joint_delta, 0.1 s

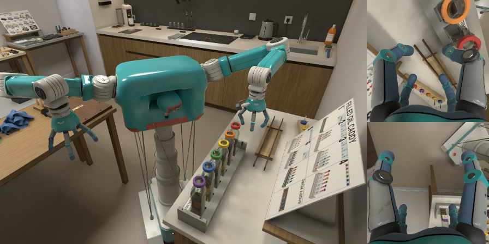R joints 76 100 -51 121 115 -99 -46, 331 -392 1140, 0 0 -100, 0 100 0, 126, tips 0 -73 123, 72 0 123, 0 72 123, -72 0 123. L joints 105 85 -91 123 -72 82 -71, 379 311 1090, 5 2 -100, -60 -80 -4, 65, tips 0 39 123, 39 0 123, 0 -39 124, -39 0 123. Torso joints 472. Base. Camera 1011 -204 1627, -78 25 -57, 32 95 -2

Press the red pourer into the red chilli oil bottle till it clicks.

Rt500500500i500500500m500500500r500500500 L500500500500500500500501t500500500i500500500m500501500r500500500 B500500500
